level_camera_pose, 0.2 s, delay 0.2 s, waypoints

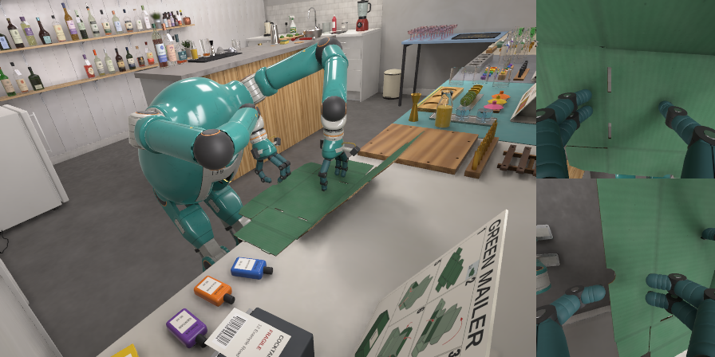R -26 505 922, 28 93 -24, 72 -37 -59, 45, tips 0 -32 130, 12 30 131, -12 30 131. L 154 506 906, -2 100 5, -64 2 -77, 84, tips 0 51 146, 12 -50 146, -12 -50 147. Base. Camera 1326, -5 47 88, 99 11 0
R493626480528593476572463441045t500500500i500500500m500500500 L539626477498600505436502423084t500500500i500500500m500500500 B500500500

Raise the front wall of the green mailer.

R493629481531592475571460441045 L539628477500600507436506423087t500504500i500501501
